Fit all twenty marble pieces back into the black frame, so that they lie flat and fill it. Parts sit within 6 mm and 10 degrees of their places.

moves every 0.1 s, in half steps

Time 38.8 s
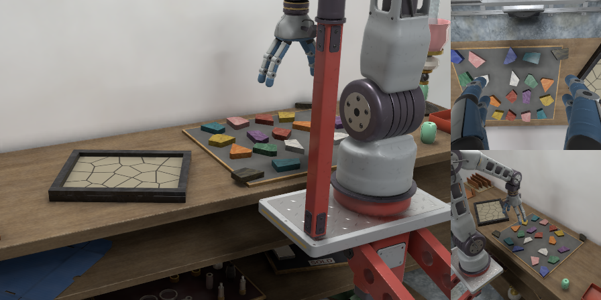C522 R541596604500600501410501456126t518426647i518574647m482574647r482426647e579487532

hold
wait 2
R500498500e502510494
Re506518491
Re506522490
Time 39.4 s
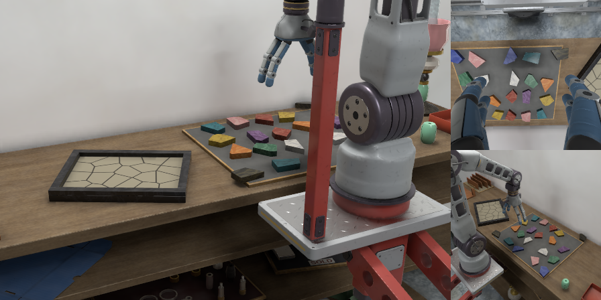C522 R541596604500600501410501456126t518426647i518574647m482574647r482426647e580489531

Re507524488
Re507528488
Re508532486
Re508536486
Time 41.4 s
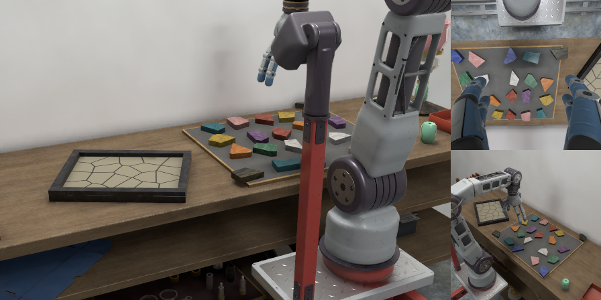C522 R541596604500600501410501456126t518426647i518574647m482574647r482426647e585532522

R500502500e500522500
Re500518500
hold
Re500510500
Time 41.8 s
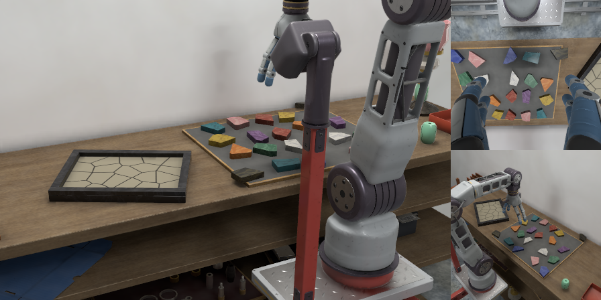C522 R541596604500600501410501456126t518426647i518574647m482574647r482426647e585536522

hold
hold
hold
hold
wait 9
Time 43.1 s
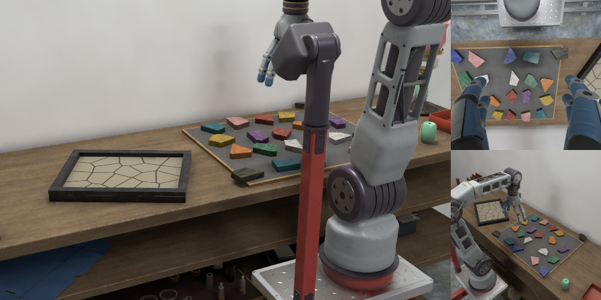C522 R541596604501600501410501456126t518426647i518574647m482574647r482426647e585537522

R502502505t500502500i500499500m500499500r500501500
R504502512t500505500i500495500m500495500r500505500
R505504519t500508500i500492500m500492500r500508500
R507508525t500509500i500490500m500490500r500510500
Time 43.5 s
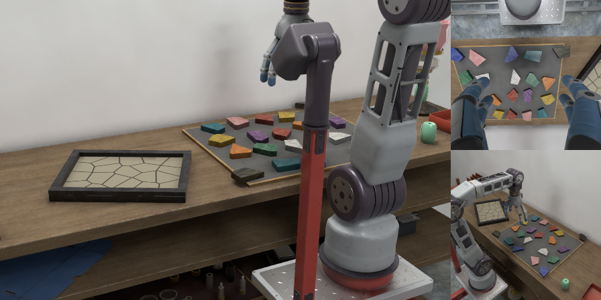C522 R542597607501600501410501456117t518433647i518567647m482567647r482433647e584536523

R510516530500502500500t500510500i500490500m500490500r500510500
R511522532t500508500i500490500m500490500r500510500
R510528530500502500500t500506500i500490500m500490500r500510500
R508532527500502500500t500505500i500489500m500489500r500511500
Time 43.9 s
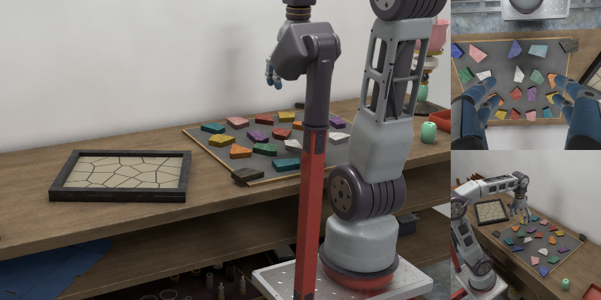C522 R544602613500600500410501457094t518444647i518554647m482554647r482446647e581535527

R507536525500502500500t500506500i500489500m500489500r500511500
R506536522502504501500t500507500i500489496m500489496r500511496
R505538519t500508499i500489491m500489491r500511491
R506538517500502500500t500508499i500495495m500495495r500505495
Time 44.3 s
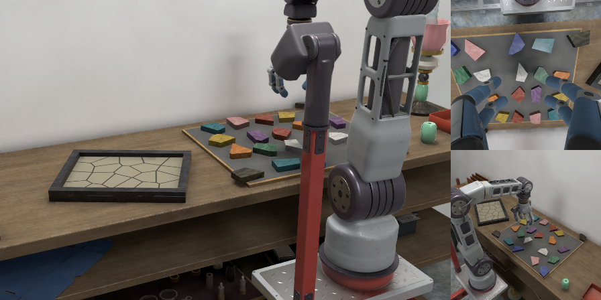C522 R545610618500600501409500459070t518453646i518539641m482539641r482461641e579535531

R505540515t500508495i500496493m500496493r500504493
R506540513500502500500t500509491i500497495m500497495r500503495
R504540512t500505494
R504540510500504500500t500504494
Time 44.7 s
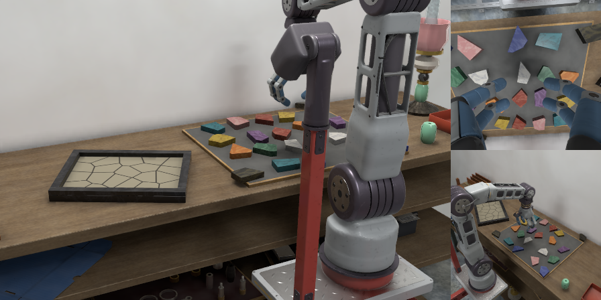C522 R546618621500600500408500460057t518463639i518535636m482535636r482465636e577535535

R503542510t500502501i500496499m500496499r500504499
R503542510t500499501i500501500m500501500r500499500
R503542508501502498500t500501499i500500499m500500499r500500499
R502542505t500501497i500502500m500502500r500498500
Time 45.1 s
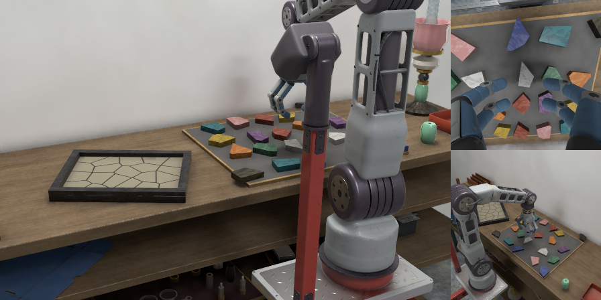C522 R547627623501600500407501462054t518464638i518535635m482535635r482465635e575534539

R500542504500502500500t500501497
R500542504
R503542503502502501500
R501542503502504501500
